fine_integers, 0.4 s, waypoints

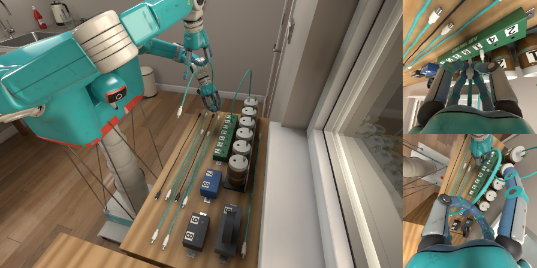R 410 126 390, 3 20 -98, 95 -31 -3, 0, tips 0 -7 112, 75 0 122, 0 7 113, -81 0 120. L 444 249 125, 47 -32 -83, -3 93 -37, 7, tips 0 12 123, 11 0 122, 0 -8 122, -9 0 122. Base. Camera 628 -539 672, -24 72 -66, 96 29 -4
40976,12560,39008,-24196,-17591,-2076,20,0,-668,11193,7529,0,12173,0,692,11259,-8121,0,11989,44393,24917,12480,-1649,26207,-4960,691,0,1219,12268,1128,0,12234,0,-812,12216,-883,0,12171,0,0,0

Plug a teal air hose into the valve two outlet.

43887,14907,33067,-23845,-16083,-3038,20,0,118,10594,7495,0,12188,0,-625,10225,-8414,0,11735,47676,28522,12844,-5189,26868,-3712,0,0,-885,10854,-1759,100,9950,200,1888,10216,1617,100,10370,11,1,0
